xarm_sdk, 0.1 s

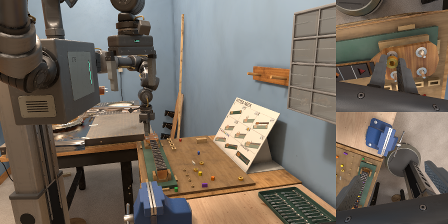R 381 -280 1342, 0 0 -100, -70 -72 0, 110. L 314 358 993, 0 0 -100, 17 99 0, 19. Base. Camera 502 -921 1417, -5 97 -23, 100 4 -4
right.set_servo_cartesian([381.3, -279.7, 1342.3, 179.9, 0.1, -44.3])
right.set_gripper_position(850)
left.set_servo_cartesian([313.7, 357.9, 993.4, 180.0, -0.2, 170.3])
left.set_gripper_position(145)
base.move(0.0, 0.0, 0.0)

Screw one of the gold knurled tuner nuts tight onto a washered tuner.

right.set_servo_cartesian([381.2, -279.8, 1342.3, 179.9, 0.1, -44.3])
left.set_servo_cartesian([313.4, 358.8, 988.2, 179.9, -0.2, 170.4])
left.set_gripper_position(0)
base.move(0.1, 0.0, 0.0)
